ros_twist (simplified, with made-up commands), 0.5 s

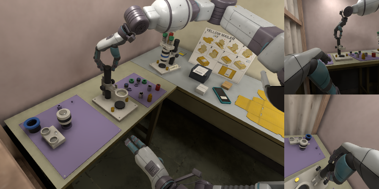R 770 -200 213, -1 1 -100, 95 30 -1, 28, tips 22 33 153, 34 81 154, 9 81 154. L 458 18 30, 32 -60 -73, -89 9 -46, 119, tips 21 14 152, 30 -130 154, 6 -130 154. Base. Camera 402 366 636, 22 -72 -65, -91 -39 13

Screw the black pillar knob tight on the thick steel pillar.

right_twist: {linear: {x: 0.001, y: 0.001, z: 0.000}, angular: {x: -0.02, y: 0.00, z: -1.67}}
right_gripper: {position: 0.013}
right_thumb: {thumb_x: 0.000, thumb_y: 0.000, thumb_z: 0.000}
right_index: {index_x: 0.000, index_y: 0.000, index_z: 0.000}
right_middle: {middle_x: 0.000, middle_y: 0.000, middle_z: 0.000}
left_twist: {linear: {x: 0.000, y: 0.000, z: 0.000}, angular: {x: 0.00, y: 0.00, z: 0.00}}
left_gripper: {position: 0.119}
left_thumb: {thumb_x: 0.000, thumb_y: 0.000, thumb_z: 0.000}
left_index: {index_x: 0.000, index_y: 0.000, index_z: 0.000}
left_middle: {middle_x: 0.000, middle_y: 0.000, middle_z: 0.000}
cmd_vel: {linear: {x: 0.000, y: 0.000}, angular: {z: 0.000}}
